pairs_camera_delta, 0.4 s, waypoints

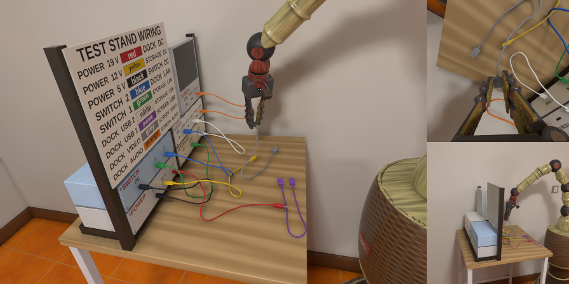R 148 -78 971, 4 71 70, -96 23 -18, 19. Base. Camera 549, -10 -87 -48

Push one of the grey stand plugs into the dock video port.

position x=-66 y=-50 z=-8 rotation rx=-2.9 ry=-25.0 rz=-14.6 grip=-19 | base forward=+0 left=+0 turn_left=+0.0
